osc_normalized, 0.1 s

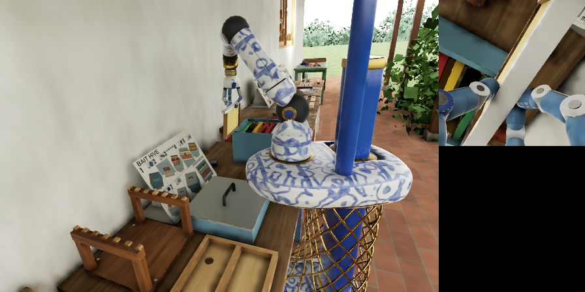R 242 -440 354, 3 -1 -100, 91 -41 3, 13, tips 0 -22 148, 7 8 144, -7 8 143. Base. Camera 310 818 649, 1 -92 -38, -100 2 -8

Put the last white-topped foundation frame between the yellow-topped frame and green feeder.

[-0.085, -0.128, -0.001, 0.000, 0.000, 0.000, 1.00, 0.000, 0.000, 0.000, 0.000, 0.000, 0.000, 0.000, 0.000, 0.000, 0.000, 0.000, 0.000]
